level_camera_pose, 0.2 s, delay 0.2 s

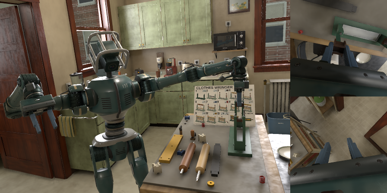R -383 267 790, 41 76 -50, -77 0 -63, 45. L 453 356 1159, 0 100 0, 36 0 93, 29. Base. Camera 655, -2 23 97, 100 10 0
R404567447541576450423500437045 L613589540500600500536500593029 B500500500

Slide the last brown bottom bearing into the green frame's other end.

L613592540500600500536500593027
